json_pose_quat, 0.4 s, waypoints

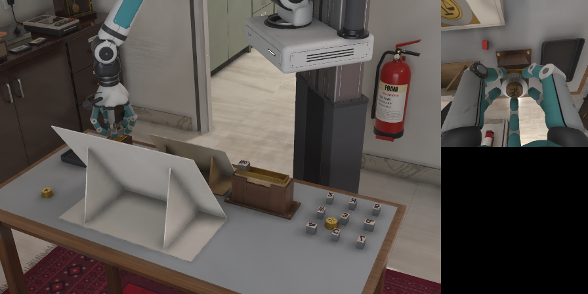R 622 -3 131, 0 0 -100, -23 -97 0, 56, tips 0 -36 146, 34 -11 146, 21 29 146, -21 29 146, -35 -11 146. Base. Camera 738 1524 880, -25 -84 -48, -95 30 -3
{"arm": {"position": [0.622, -0.003, 0.131], "rotation": [0.001, 0.993, -0.118, -0.001], "gripper": 0.056, "thumb": [0.000, -0.036, 0.146], "index": [0.034, -0.011, 0.146], "middle": [0.021, 0.029, 0.146], "ring": [-0.021, 0.029, 0.146], "little": [-0.035, -0.011, 0.146]}, "base": [0.000, 0.000, 0.000]}

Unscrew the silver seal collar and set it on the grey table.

{"arm": {"position": [0.622, -0.002, 0.132], "rotation": [0.002, 0.855, -0.518, -0.003], "gripper": 0.050, "thumb": [0.000, -0.032, 0.146], "index": [0.030, -0.010, 0.146], "middle": [0.019, 0.025, 0.146], "ring": [-0.019, 0.026, 0.146], "little": [-0.031, -0.010, 0.146]}}
